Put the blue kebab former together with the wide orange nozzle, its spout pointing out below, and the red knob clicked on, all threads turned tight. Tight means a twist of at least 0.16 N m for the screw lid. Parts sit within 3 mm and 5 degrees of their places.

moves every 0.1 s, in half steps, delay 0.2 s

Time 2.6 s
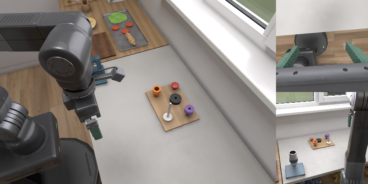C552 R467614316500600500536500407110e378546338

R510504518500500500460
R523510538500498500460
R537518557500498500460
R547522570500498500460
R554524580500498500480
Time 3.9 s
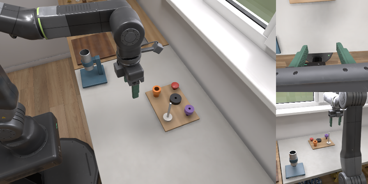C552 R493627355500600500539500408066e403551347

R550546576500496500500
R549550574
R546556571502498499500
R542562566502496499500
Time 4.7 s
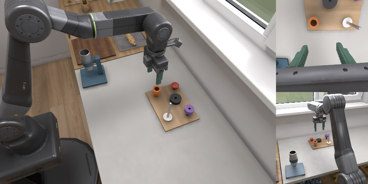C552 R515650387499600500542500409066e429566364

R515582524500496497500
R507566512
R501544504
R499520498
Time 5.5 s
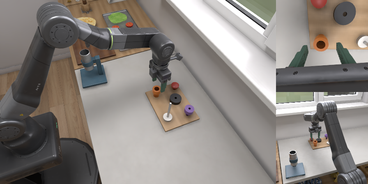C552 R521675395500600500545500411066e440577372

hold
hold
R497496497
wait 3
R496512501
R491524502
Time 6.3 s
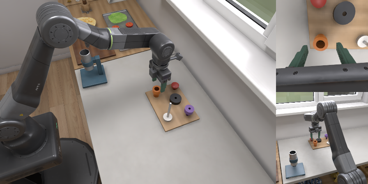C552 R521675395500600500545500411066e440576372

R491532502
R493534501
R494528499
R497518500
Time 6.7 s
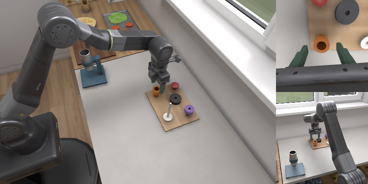C552 R520679395500600500545500411066e440577373

R497510500
hold
hold
R499498498500500500464
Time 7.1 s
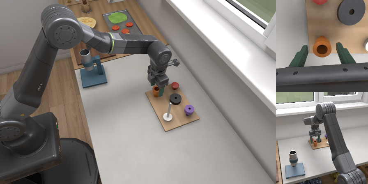C552 R519684396500600500545500411066e442579374

hold
hold
hold
hold
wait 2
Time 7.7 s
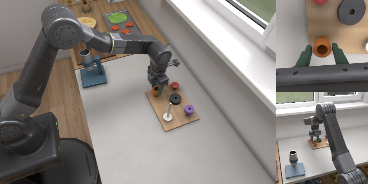C552 R519684396500600500545500411041e442579374

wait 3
R497474500500496500500
R496448501500490500500
R485422504500486500500
R475408508500482500500
R457402515500480500500
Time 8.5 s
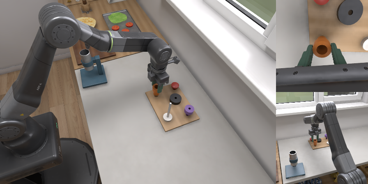C552 R519679396500600500548500412041e440577373

R443408522500478500500
R428420526500480500500
R418432529500482503500
R412442532500482503500
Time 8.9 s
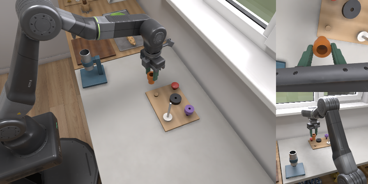C552 R511659399501600500561500420041e428567370

R409450534500482500500
R403458536500484500500
R400464536500486500500
R400472536501488502500
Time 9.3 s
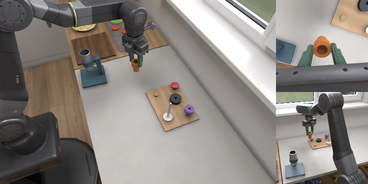C552 R492646406501600500571499430041e413558368

R397474536501490502500
R397476536500490503500
R396478537500488500500
R397480539500488500500
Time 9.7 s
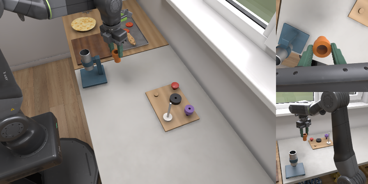C552 R470640415501600500577500437041e398552364

R399482537501488502500
R402488535501484502500
R407494533501482502500
R431504526501480502500
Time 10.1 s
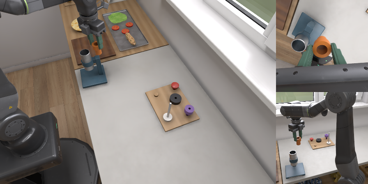C552 R448635423501600500583499444041e386549359

R459514516500480503500
R482512507
R494504499500496500500
hold
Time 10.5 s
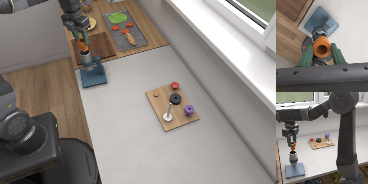C552 R433636429500600500590500457041e382548358

hold
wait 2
R502500499
hold
hold
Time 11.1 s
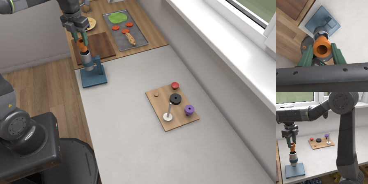C552 R432637429500600500591500458041e381548358

hold
R499518498
R497538500
R497548500
R497548500
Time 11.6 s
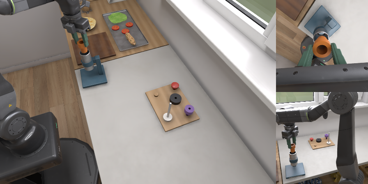C552 R432640429500600500591500458041e382548358

R499538498
R500524497
R500512497
hold
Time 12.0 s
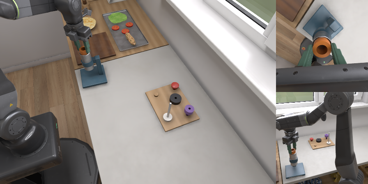C552 R432649429500600500591500458041e383549362

hold
hold
R499498498500500500510
R499498498500500500509
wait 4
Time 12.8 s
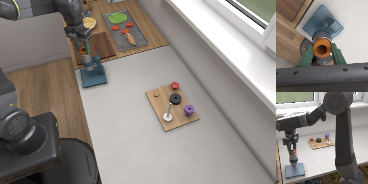C552 R432650429500600500591500458041e384549363

hold
hold
hold
hold
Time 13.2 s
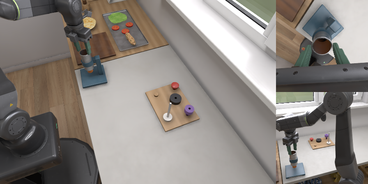C552 R432650429500600500591500458050e384549362

R512486490500508500486
R527474480500514500500
R552474462500514500500
R573480450500514500500
R585488443500514500500
R585496440500512500500
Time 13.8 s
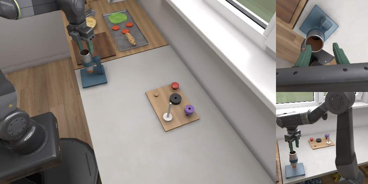C552 R438646425500600500587500452050e384549360

R587500438499508498500
R587502438499508498500
R588504440500508497500
R588506440500508497500
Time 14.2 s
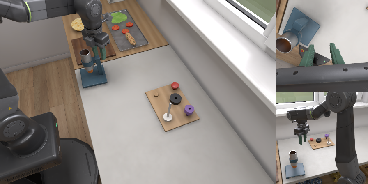C552 R456645413499600500583500444036e390549359

R587508438499506498500
R585508440500506500500
R586508441500506500500
R585508440499506498500
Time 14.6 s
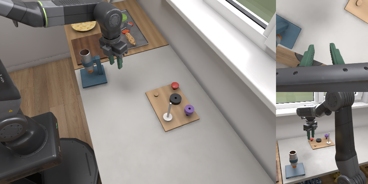C552 R476646399500600500580500439036e400552360

R585510440499506498500
R585510440499506498500
R585512440499508498500
R585512440499508498500
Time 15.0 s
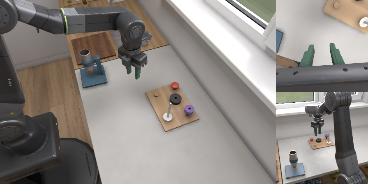C552 R495648386499600500577500436036e413556360

R585514440502508499500
R584516441502510499500
R579520445499512498500
R571524451499512498500
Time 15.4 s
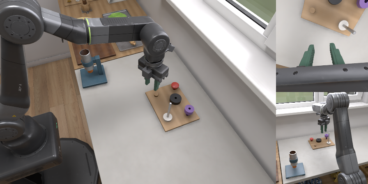C552 R514651373500600500573501431036e427563358

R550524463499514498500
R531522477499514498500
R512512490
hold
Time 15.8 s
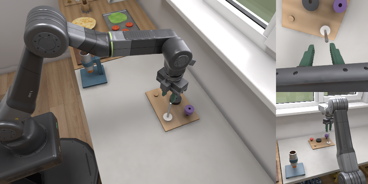C552 R529657363499600500566500425036e440572356

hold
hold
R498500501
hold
